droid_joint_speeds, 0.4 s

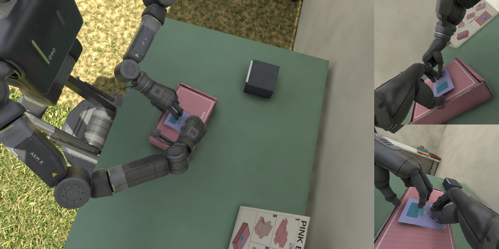R joints 47 27 -61 73 103 -51 -46, 475 -20 95, -18 38 -91, 40 87 29, 0, tips 16 44 124, 24 51 125, 6 50 123, -10 43 56, -22 42 51. L joints 52 24 -96 116 -9 -84 90, 400 -6 112, 35 -7 -93, -92 17 -36, 44, tips 15 -17 124, 24 -76 125, 6 -76 125, -10 -40 66, -21 -39 59. Torso joints 378. Base. Camera 544 -383 1153, -7 32 -94, 96 29 3

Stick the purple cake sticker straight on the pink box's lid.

[0.00, 0.00, 0.00, 0.00, 0.00, 0.00, 0.00, 1.00, 0.000, 0.000, 0.000, 0.000, 0.000, 0.000, 0.000, 0.000, 0.000, 0.000, 0.000, 0.000, 0.000, 0.000, 0.000, 0.00, 0.01, 0.06, 0.08, 0.22, -0.06, -0.07, 0.54, 0.000, 0.000, 0.000, 0.000, 0.000, 0.000, 0.000, 0.000, 0.000, 0.000, 0.000, 0.000, 0.000, 0.000, 0.000, 0.000, 0.000, 0.000, 0.000]
